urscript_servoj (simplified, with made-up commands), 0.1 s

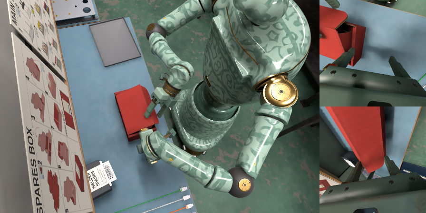R joints 66 4 -74 112 58 -110 25, 469 110 91, 57 36 -73, -78 -2 -62, 65. L joints 79 48 -68 97 117 -104 80, 534 222 64, 1 -23 -97, -3 97 -23, 100. Torso joints 243. Base. Camera 649 414 993, -22 -34 -92, -94 31 11
right: servoj([1.1587, 0.0741, -1.2860, 1.9495, 1.0047, -1.9234, 0.4371])
right: rq_move(104)
left: servoj([1.3865, 0.8310, -1.1933, 1.6872, 2.0440, -1.8206, 1.3949])
left: rq_move(22)
set_torso([0.243])
set_base([0.000, 0.000, 0.0000])

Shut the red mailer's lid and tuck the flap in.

right: servoj([1.1601, 0.0637, -1.2258, 1.8779, 1.1903, -1.9288, 0.4248])
right: rq_move(117)
left: servoj([1.3914, 0.8108, -1.2202, 1.6765, 2.0210, -1.8421, 1.4213])
left: rq_move(23)
set_torso([0.242])
set_base([0.000, 0.000, 0.0002])
